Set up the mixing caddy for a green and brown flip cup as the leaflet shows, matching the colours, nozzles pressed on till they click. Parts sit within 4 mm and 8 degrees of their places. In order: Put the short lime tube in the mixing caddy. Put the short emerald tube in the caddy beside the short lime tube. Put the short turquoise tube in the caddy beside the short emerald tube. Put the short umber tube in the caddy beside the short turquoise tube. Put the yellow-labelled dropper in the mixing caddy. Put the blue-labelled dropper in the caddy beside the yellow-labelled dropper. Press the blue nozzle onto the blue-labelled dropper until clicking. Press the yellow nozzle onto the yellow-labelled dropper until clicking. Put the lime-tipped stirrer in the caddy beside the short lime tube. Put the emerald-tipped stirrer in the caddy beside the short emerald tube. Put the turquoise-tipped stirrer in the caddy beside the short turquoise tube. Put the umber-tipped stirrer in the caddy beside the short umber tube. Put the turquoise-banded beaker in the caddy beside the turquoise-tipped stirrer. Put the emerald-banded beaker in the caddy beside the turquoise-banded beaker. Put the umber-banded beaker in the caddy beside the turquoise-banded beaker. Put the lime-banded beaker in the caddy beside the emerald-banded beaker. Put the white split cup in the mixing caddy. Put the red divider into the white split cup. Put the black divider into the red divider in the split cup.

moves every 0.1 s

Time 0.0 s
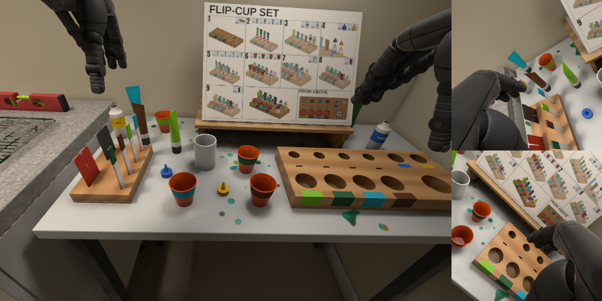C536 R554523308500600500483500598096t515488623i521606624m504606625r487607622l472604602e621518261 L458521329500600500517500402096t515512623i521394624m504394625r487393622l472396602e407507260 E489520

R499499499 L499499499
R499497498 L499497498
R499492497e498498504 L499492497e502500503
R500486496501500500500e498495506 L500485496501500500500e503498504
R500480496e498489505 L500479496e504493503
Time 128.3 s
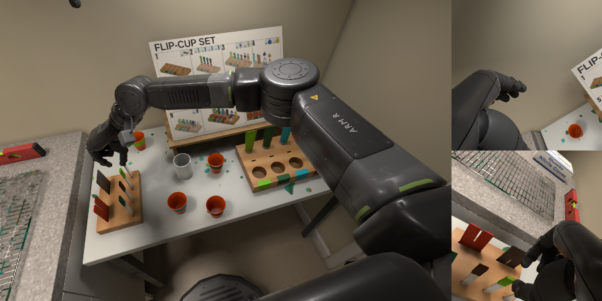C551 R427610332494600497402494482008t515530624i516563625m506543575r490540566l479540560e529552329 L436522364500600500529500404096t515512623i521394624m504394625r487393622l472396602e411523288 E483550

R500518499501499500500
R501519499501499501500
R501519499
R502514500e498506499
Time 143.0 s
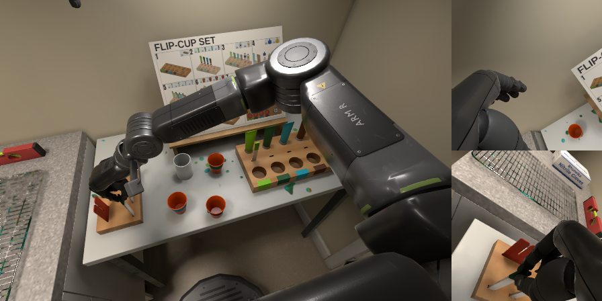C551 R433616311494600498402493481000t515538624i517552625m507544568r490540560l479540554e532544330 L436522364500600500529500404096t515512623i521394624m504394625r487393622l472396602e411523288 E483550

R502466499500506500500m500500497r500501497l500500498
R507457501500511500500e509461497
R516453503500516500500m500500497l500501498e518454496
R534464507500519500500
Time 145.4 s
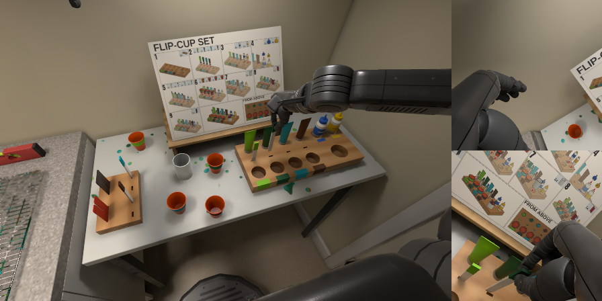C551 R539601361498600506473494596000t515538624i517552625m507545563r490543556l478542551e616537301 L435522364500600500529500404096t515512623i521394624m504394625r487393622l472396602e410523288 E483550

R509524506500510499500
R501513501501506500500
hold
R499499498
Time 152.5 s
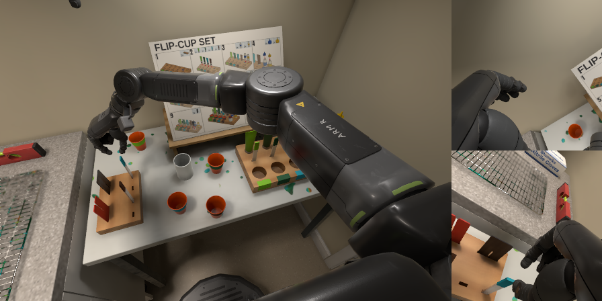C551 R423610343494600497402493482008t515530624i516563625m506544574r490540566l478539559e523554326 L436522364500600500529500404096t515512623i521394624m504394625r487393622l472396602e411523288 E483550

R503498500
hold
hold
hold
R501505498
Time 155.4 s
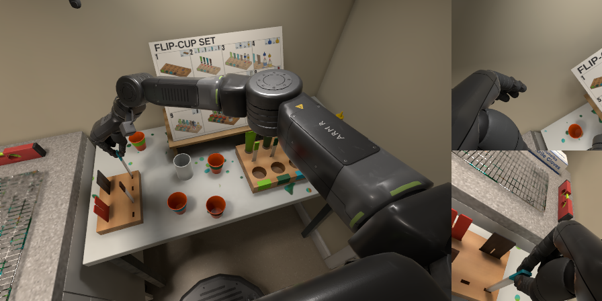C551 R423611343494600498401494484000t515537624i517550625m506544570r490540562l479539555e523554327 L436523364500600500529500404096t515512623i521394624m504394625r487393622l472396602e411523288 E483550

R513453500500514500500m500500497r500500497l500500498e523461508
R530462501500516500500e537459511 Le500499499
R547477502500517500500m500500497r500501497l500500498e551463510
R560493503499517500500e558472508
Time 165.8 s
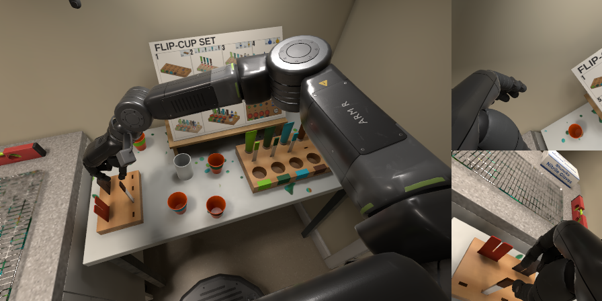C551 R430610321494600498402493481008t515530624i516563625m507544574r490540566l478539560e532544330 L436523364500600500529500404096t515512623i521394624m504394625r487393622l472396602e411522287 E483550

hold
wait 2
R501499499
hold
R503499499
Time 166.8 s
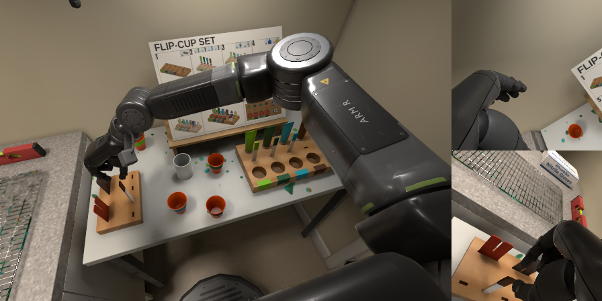C551 R430609322493600498402493481008t515530624i516563625m507544574r490540566l478539560e532543330 L436522364500600500529500404096t515512623i521394624m504394625r487393622l472396602e410522288 E483550

R501505499
R500512499500500499500
R500519499
R500520500
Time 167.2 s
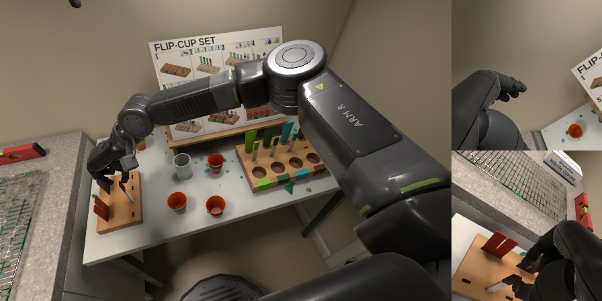C551 R430615321494600498402494481008t515530624i516563625m507544574r490540566l478539560e531545330 L436522364500600500529500404096t515512623i521394624m504394625r487393622l472396602e410522288 E483550

R501518500
R501513499
R502507499
hold
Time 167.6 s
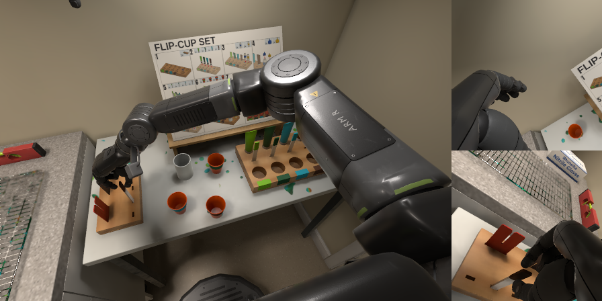C551 R430620322494600498402494481008t515530624i516563625m507544574r490540566l478539560e530549329 L436522364500600500529500404096t515512623i521394624m504394625r487393622l472396602e411522287 E483550

hold
R501499499t500502500i500499500
Rt500504500i500497500
Rt500504500
Rt500504500i500497500
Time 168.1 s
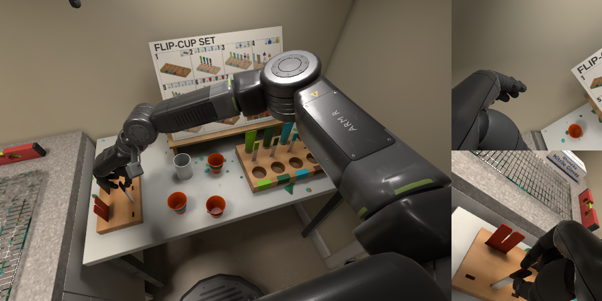C551 R430620322494600498402494481003t515534624i516561625m507544574r490540566l478539560e530549329 L436522364500600500529500404096t515512623i521394624m504394625r487393622l472396602e411522288 E483550

Rt500504500i500497500
Rt500504500
Rt500504500i501497500
Rt499504500i500497500
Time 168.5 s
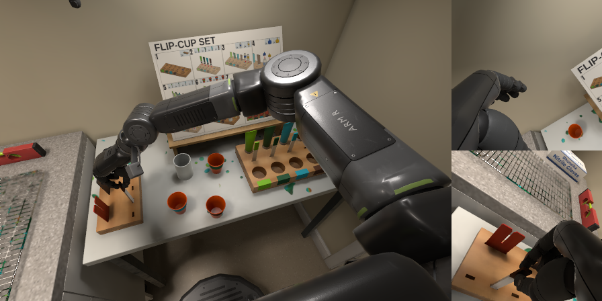C551 R430620322494600498402494481000t515538624i516558625m507544574r490540566l478539560e530549329 L436522364500600500529500404096t515512623i521394624m504394625r487393622l472396602e410522288 E483550

Rt499504500i500497500
Rt500504500i500496500
Rt501502499i501498499
Rt501506497i501494497m500500497r500500498l500501498
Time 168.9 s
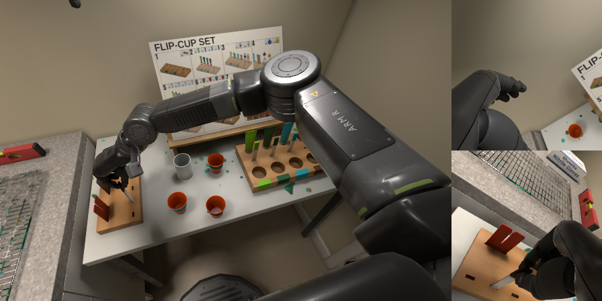C551 R430620322494600498402494481000t515540625i516556626m507544574r490540566l478539560e530549329 L436522364500600500529500404096t515512623i521394624m504394625r487393622l472396602e410522288 E483550

Rt502510496i502490496r500500497l501500497
Rt501510496m500500497r500500497l501501497
Rm500500497r500500497l501501497
Rm500500497r500500497
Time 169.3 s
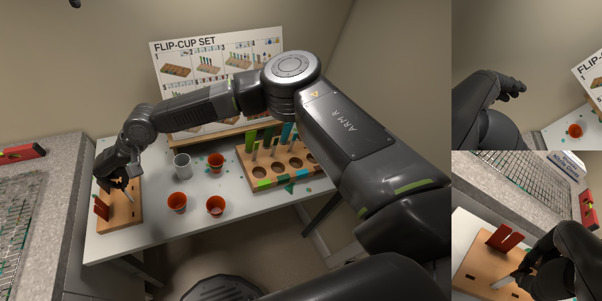C551 R430620322494600498402494481000t515541624i517555625m507544571r490540562l479540556e530549329 L436522364500600500529500404096t515512623i521394624m504394625r487393622l472396602e411522287 E483550

R501498499m500500497r500500497l500500498
R501490499m500500497r500501497l500500498
R501481499e500486500
R500471499500503500500m500500497r500501497l500501498e502479500
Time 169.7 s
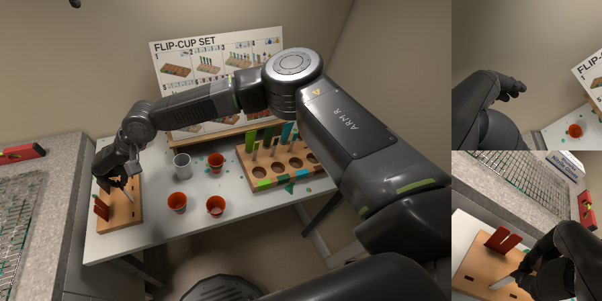C551 R430617322494600498402494481000t515541624i517555625m507544567r490541559l479540554e531547329 L436522364500600500529500404096t515512623i521394624m504394625r487393622l472396602e410522287 E483550

R503467500500506500500e504472500
R516467503500510500500m500500497r500501498l500501498
R533471507500513500500
R549481510500516500500
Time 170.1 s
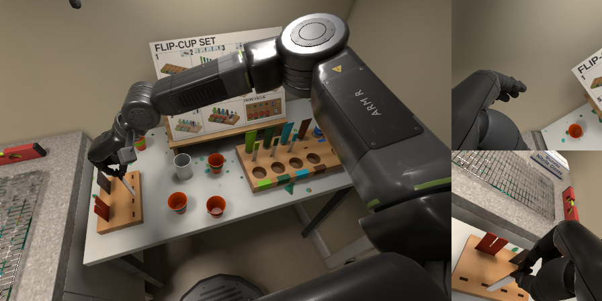C551 R436605323494600499400494493000t515541624i517555625m507544564r490542556l478541551e537534330 L436523364500600500529500404096t515512623i521394624m504394625r487393622l472396602e411523288 E483550

R557492512499517500500m500501499r499502499e546464498
R562498513499517500500e549472496
R562499513500517500500
R561499513500517500500
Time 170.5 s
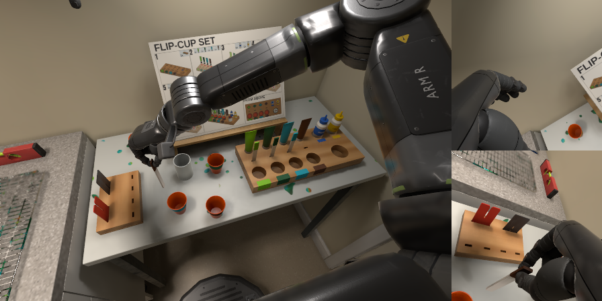C551 R458603328493600500401493516000t515541624i517555625m507545563r489543556l478542551e556523329 L436522364500600500529500404096t515512623i521394624m504394625r487393622l472396602e410522288 E483550

R561499513500518499500
R561500513499518499500e559504489
R560500513500517499500e557505485
R560500514500517499500e557507481
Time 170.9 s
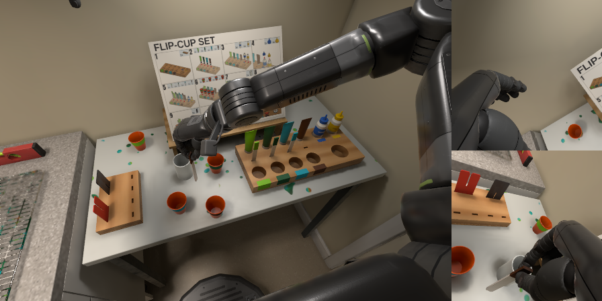C551 R482603334493600502408493539000t515541624i517555625m507545563r489543556l478542551e579524324 L436522364500600500529500404096t515512623i521394624m504394625r487393622l472396602e410522287 E483550

R560499513500517499500e559515477
R560499513500517499500e559519472
R560500513500517499500e556522468
R560500514500517499500e552525464
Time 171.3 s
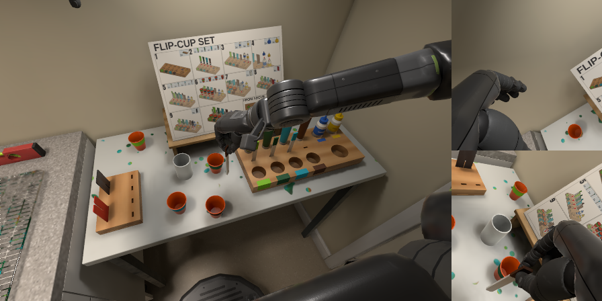C551 R505603340494600503420493559000t515541624i517555625m507545563r489543556l478542551e602531314 L435522364500600500529500404096t515512623i521394624m504394625r487393622l472396602e410522288 E483550

R560499513500516500500e548522459
R560499513500517500500
R558499513500517499500
R558499516500517499500
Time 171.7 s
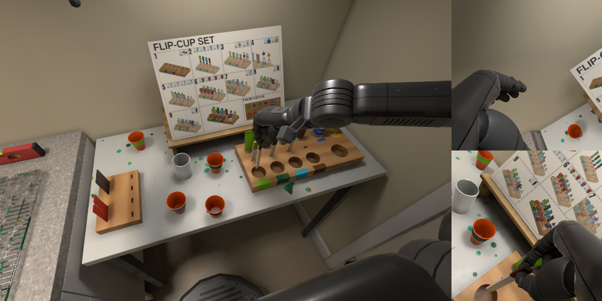C551 R526603345494600504433493574000t515541624i517555625m507545563r489543556l478542551e619539297 L435522364500600500529500404096t515512623i521394624m504394625r487393622l472396602e410522288 E483550

R559499519500517499500
R557499523500517499500
R554499527500517499500t502509497
R551499533500517499500
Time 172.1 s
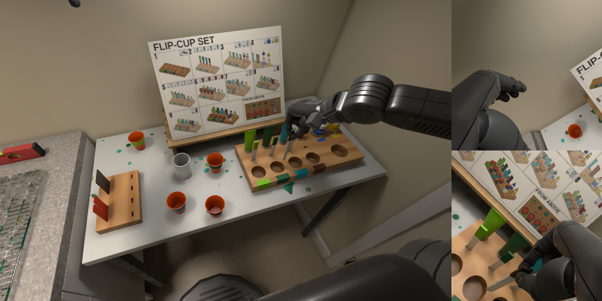C551 R551603354496600505454494588000t515541624i517555625m507545563r489543556l478542551e627546284 L435522364500600500529500404096t515512623i521394624m504394625r487393622l472396602e410522288 E483550

R549499536500517500500
R545500537501516499500
R540502535501516499500
R527509524501513499500
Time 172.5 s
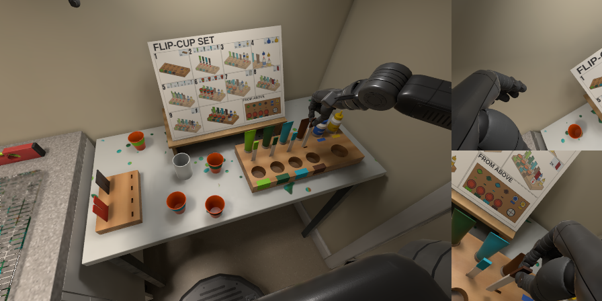C551 R570604369498600506475494597000t516541624i517555625m507545563r489543556l478542551e628547282 L435522364500600500529500404096t515512623i521394624m504394625r487393622l472396602e410522288 E483550

R514514512500509500500
R505511503
hold
R499499499
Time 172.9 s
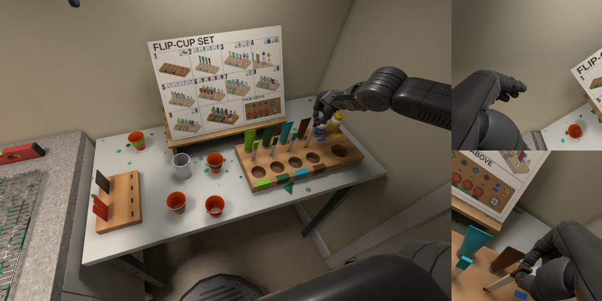C551 R574608372498600506482494598000t516541624i517555625m507545563r489543556l478542551e627547284 L435522364500600500529500404096t515512623i521394624m504394625r487393622l472396602e410522288 E483550

hold
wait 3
R498498498
hold
hold
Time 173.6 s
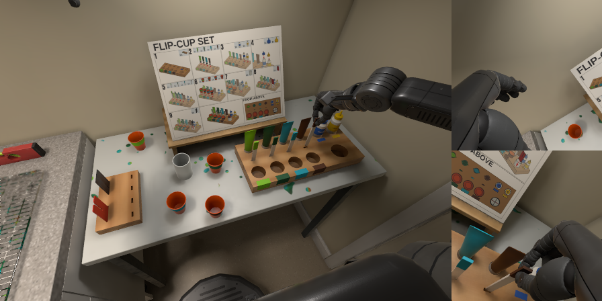C551 R573608372498600506482494598000t516541624i517555625m507545563r489543556l478542551e627547284 L435522364500600500529500404096t515512623i521394624m504394625r487393622l472396602e410522288 E483550

hold
R499501497503501500500
R500503496505501499500
R500505495
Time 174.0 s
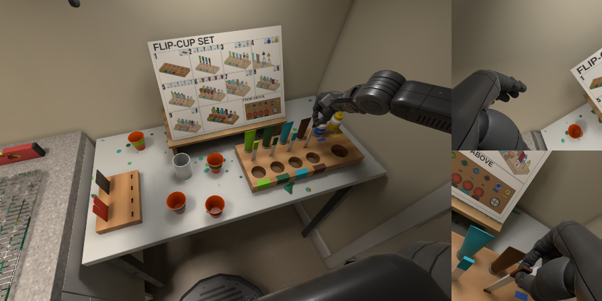C551 R573608372498600508483492598000t516541624i517555625m507545563r489543556l478542551e627547283 L435522364500600500529500404096t515512623i521394624m504394625r487393622l472396602e410522288 E483550

R500505497
hold
hold
hold
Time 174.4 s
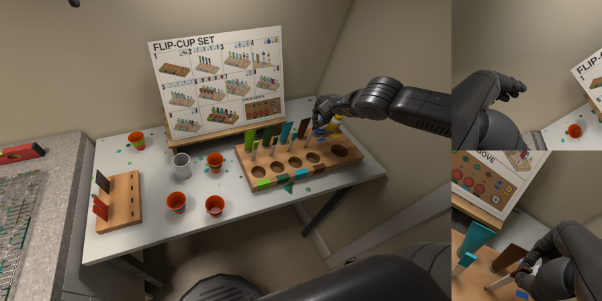C551 R574610371499599510483490598000t516541624i517555625m507545563r489543556l478542551e627548283 L435522364500600500529500404096t515512623i521394624m504394625r487393622l472396602e410522288 E483550

hold
R499500499
R499501499
R499503499
R499503499
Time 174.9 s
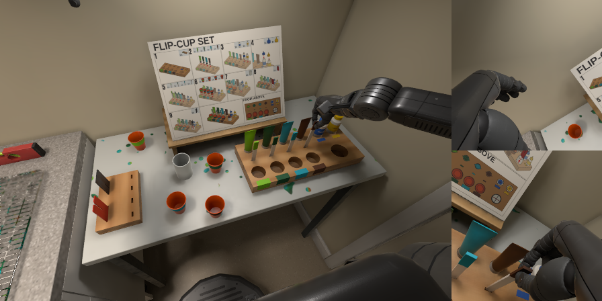C551 R573611371499599510483490598000t516541624i517555625m507545563r489543556l478542551e627548283 L435522364500600500529500404096t515512623i521394624m504394625r487393622l472396602e410522288 E483550

R500502498
hold
hold
R499499499
hold
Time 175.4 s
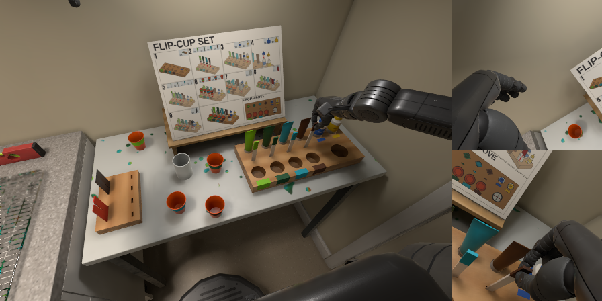C551 R574612371499599510483490598000t516541624i517555625m507545563r489543556l478542551e627548283 L435522364500600500529500404096t515512623i521394624m504394625r487393622l472396602e410522288 E483550

R499502499
R499508499500498500500
R499513499500497500500
R499515499500497500500
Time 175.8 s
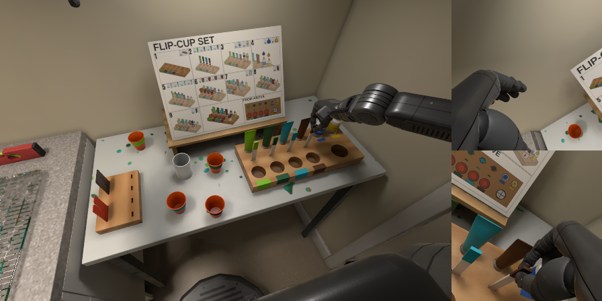C551 R573615371499599510481490598000t516541624i517555625m507545563r489543556l478542551e627548284 L435522364500600500529500404096t515512623i521394624m504394625r487393622l472396602e410522288 E483550

R499511499500498500500t501504499i500495499
Rt501500500i500499500
R500500499t500499500i500501500
Rt500499500i500502500
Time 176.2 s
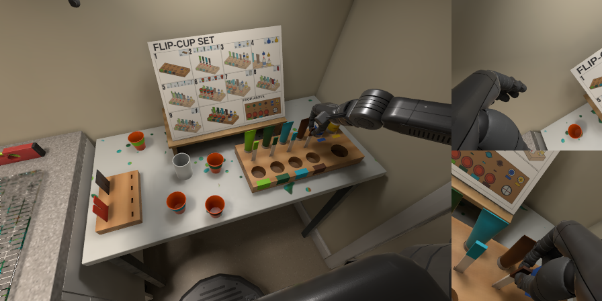C551 R573618371498600510479490597000t516540624i517556625m507545563r489543556l478542551e627548285 L435522364500600500529500404096t515512623i521394624m504394625r487393622l472396602e410522288 E483550

Rt500498500i500502500
Rt500497500i500503500
Rt500497500m500500501
Rt500496500m500500502r500499502l500498504
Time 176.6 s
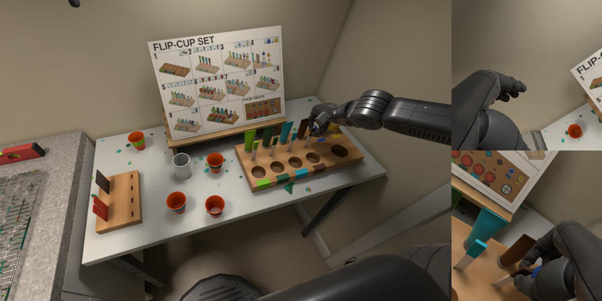C551 R574618371498600510479490597000t515537624i517559625m507545563r489543556l478542551e627548285 L435522364500600500529500404096t515512623i521394624m504394625r487393622l472396602e410522288 E483550

Rt500496500i499502500m500499507r500498506l500499503
Rm500499504r500499504l501498506
R499494498m499499507r500499506l501499504
R499486499501502500500m499500505l501499504
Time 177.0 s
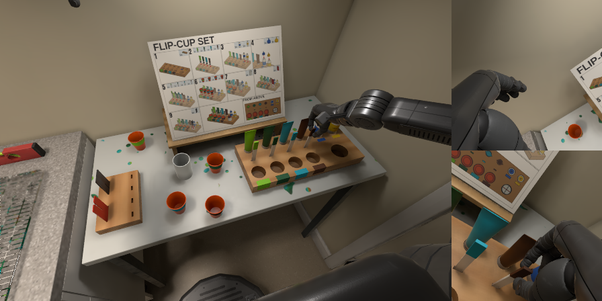C551 R573618371498600510479490597004t515533624i516561625m507544569r490541562l478539557e627548284 L435522364500600500529500404096t515512623i521394624m504394625r487393622l472396602e410522288 E483550

R499475499501503500500m500500505r501498503
R499465499500503500500r500500502
R499458499500502500500r500500502
R499455498
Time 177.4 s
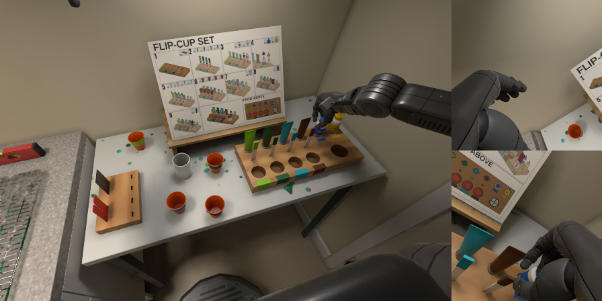C551 R573606372499599510483489598004t515533624i516561625m507543574r490540565l479539559e628548282 L435522364500600500529500404096t515512623i521394624m504394625r487393622l472396602e410522288 E483550

R499459498
R499467499
R499480499
hold
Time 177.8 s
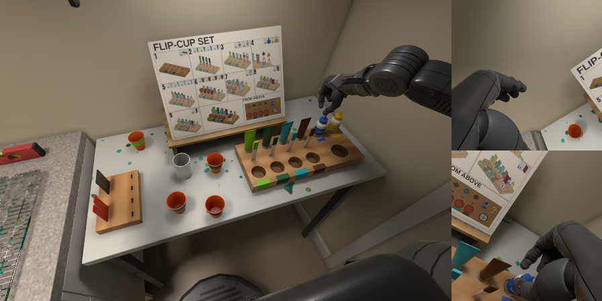C551 R573594371499599511483489598004t515533624i516561625m507543574r490540566l479539559e628547281 L435522364500600500529500404096t515512623i521394624m504394625r487393622l472396602e410522288 E483550

hold
hold
Rt500499500i500501500
Rt499495502i500507502m499500505
Rt499482503i500519503m499505522
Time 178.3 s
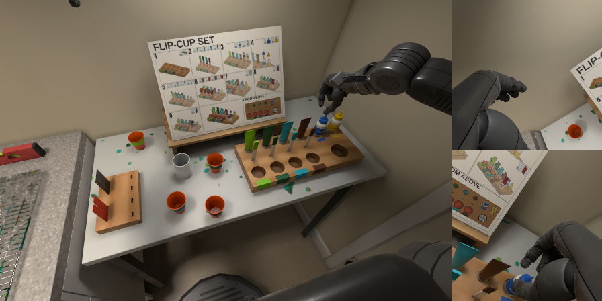C551 R573593371499599510483490598010t515529625i516566627m506543578r490540566l479539559e628547281 L435522364500600500529500404096t515512623i521394624m504394625r487393622l472396602e410522288 E483550

Rt500469501i503532501m498527542
Rt501464498i507533498m498548542
Rt501473496i506524496m500550525
Ri505512497m503533507
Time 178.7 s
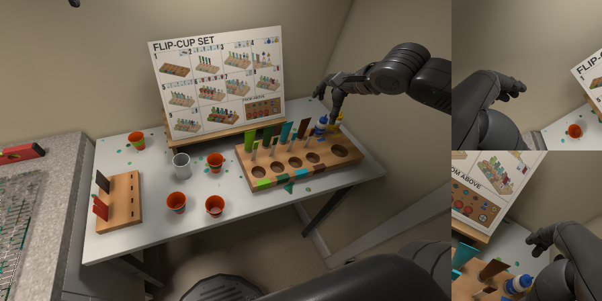C551 R573593371499599510483490598087t515493625i521602626m504588625r490540566l479539559e628547281 L435522364500600500529500404096t515512623i521394624m504394625r487393622l472396602e410522288 E483550

Rm502518500
hold
hold
R499497498t500502501i500499500m500499500
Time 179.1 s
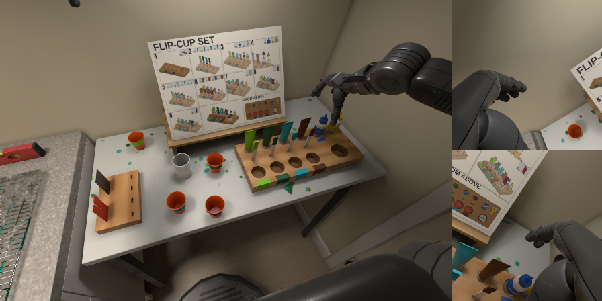C551 R573593371499599510483490598096t515488623i524606624m506606625r490540566l479539559e628547281 L435522364500600500529500404096t515512623i521394624m504394625r487393622l472396602e410522288 E483550

R496491497t500511501i500494501m500493500
R490486494500501500500t500516501i500489501m500487500
R476491488499501500500i500486500m500487500
R462501481499501500500t499504500i500495500m500495500
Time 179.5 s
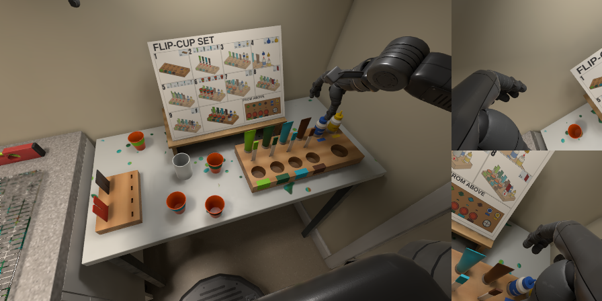C551 R568590369499600510484490598073t515504624i524591625m506592625r490540566l479539559e627546282 L435522364500600500529500404096t515512623i521394624m504394625r487393622l472396602e409522288 E483550

R452511476498501500500t499501500i500496500m500496500
R449514474
R449515474499501500500t500501500e482487529
R450515474499501500500e479487533
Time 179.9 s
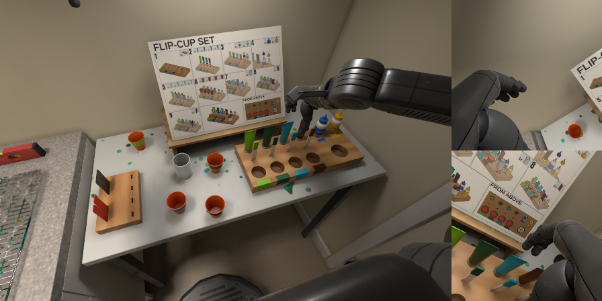C551 R549596359499600508485492599070t515504624i524590625m506590625r490540566l479539559e623544291 L435522364500600500529500404096t515512623i521394624m504394625r487393622l472396602e410522288 E483550

R450514474499502500500
R449516473498502500500
R449515474
R449515474498501500500e455495543
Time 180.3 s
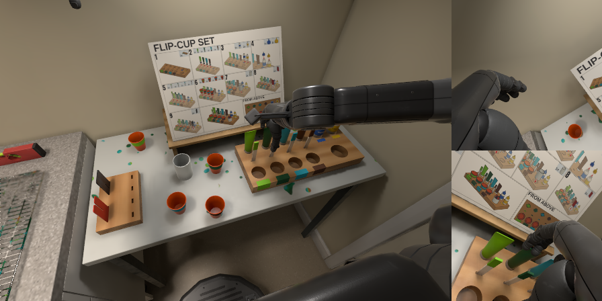C551 R529603350499600507488493599070t515504624i524589625m506590625r490540566l479539559e612540307 L435523364500600500529500404096t515512623i521394624m504394625r487393622l472396602e410523288 E483550

R449515474e451495542
R449515474498501500500
R450514474499501500500
R450515474499502500500
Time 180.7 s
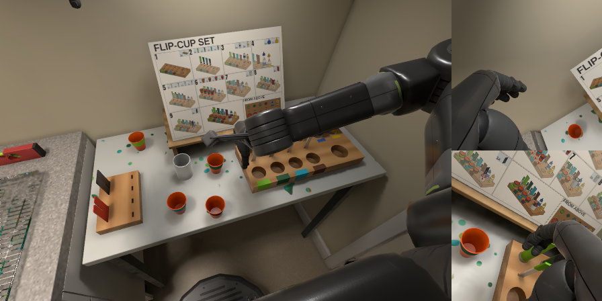C551 R510609340499600505489495599070t515504624i524589625m506590625r490540566l479539559e591540322 L435522364500600500529500404096t515512623i521394624m504394625r487393622l472396602e410522288 E483550

R450515474499502500500e435511527
R449516474e433511522
R449515474499501500500e433511516
R450515474498501500500
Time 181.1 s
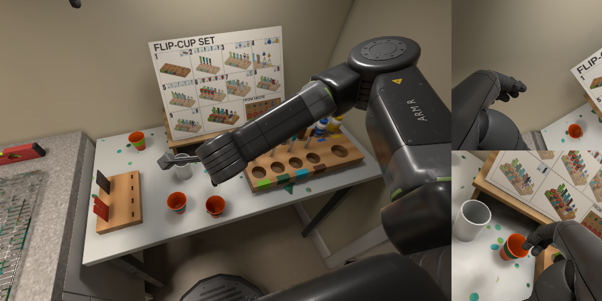C551 R490615330499600503491497600070t515504624i524589625m506590625r490540566l479539559e566544331 L436522364500600500529500404096t515512623i521394624m504394625r487393622l472396602e410522288 E483550

R450515474
R452515475499501500500
R454515476499501500500e443517495
R458515478499501500500e449516492
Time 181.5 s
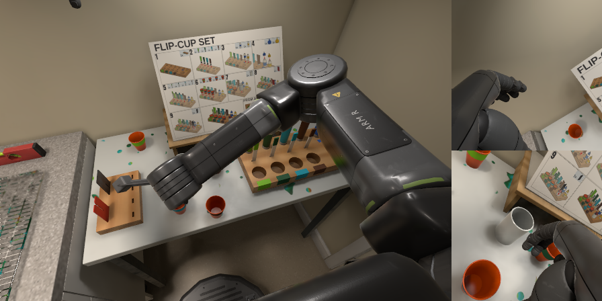C551 R472622321500600501493499600070t515504624i524589625m506590625r490540566l479539559e543552332 L436522364500600500529500404096t515512623i521394624m504394625r487393622l472396602e410522288 E483550

R471516485499501500500e466513493
R485516492
R496511497
hold
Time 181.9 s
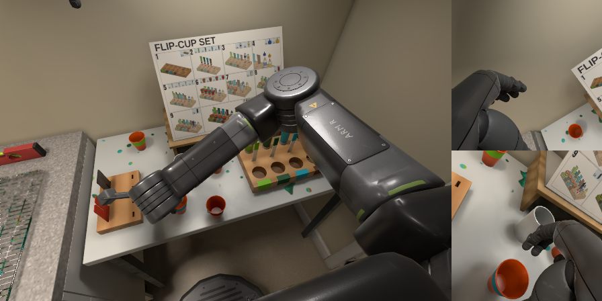C551 R466627318500600500494500600070t515504624i524589625m506590625r490540566l479539559e533557330 L436522364500600500529500404096t515512623i521394624m504394625r487393622l472396602e411522288 E483550

hold
hold
hold
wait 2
R502499500
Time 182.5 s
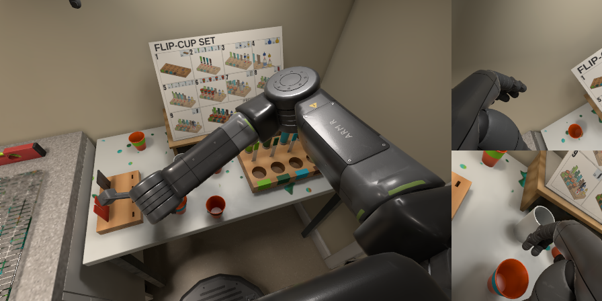C551 R466627318500600500494500600070t515504624i524589625m506590625r490540566l479539559e533557330 L436522364500600500529500404096t515512623i521394624m504394625r487393622l472396602e410522288 E483550

hold
hold
hold
R501508499
R501516499
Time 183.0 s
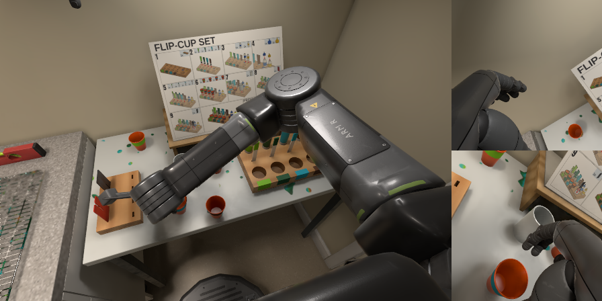C551 R466628318500600500494500600070t515504624i524589625m506590625r490540566l479539559e533557330 L436522364500600500529500404096t515512623i521394624m504394625r487393622l472396602e410522288 E483550

R501521499
R501519499
R501512500
R501505499
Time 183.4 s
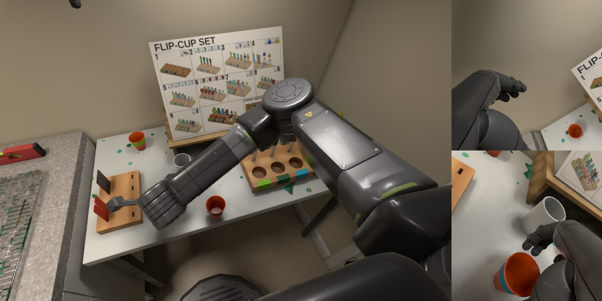C551 R466636318500600500494500600070t515504624i524589625m506590625r490540566l479539559e533562329 L436522364500600500529500404096t515512623i521394624m504394625r487393622l472396602e410522288 E483550

hold
Rt500503500i500497500m500497500
Rt500505500i500495500m500495500
Rt500505500i500495500m500495500
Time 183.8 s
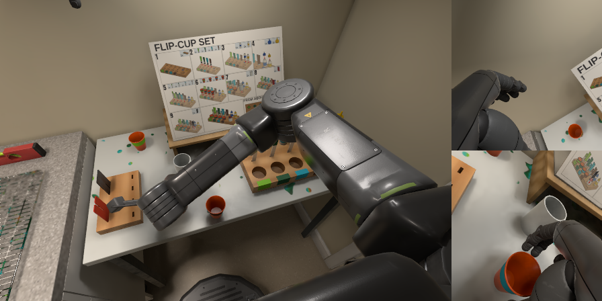C551 R466636318500600500494500600065t515507624i524587625m506587625r490540566l479539559e533562329 L436522364500600500529500404096t515512623i521394624m504394625r487393622l472396602e410522288 E483550

Rt500505500i500495500m500495500
Rt500504500i500495500m500495500
Rt500504500i500495500m500495500
Rt500504500i500495500m500495500
